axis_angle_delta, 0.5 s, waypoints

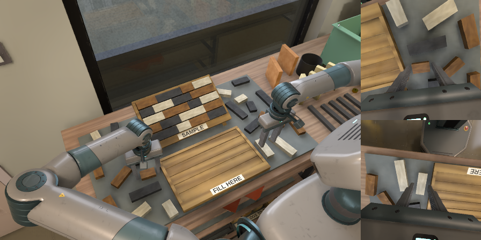R 418 -234 72, 0 0 -100, 4 100 0, 47. L 533 247 34, 0 0 -100, 13 99 0, 73. Base. Camera 13 346 957, 58 -28 -77, -45 -89 -2

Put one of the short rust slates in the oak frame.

left position: 0.0 0.1 -0.1; gripper: 3.3
base: 0.0 0.0 0.0
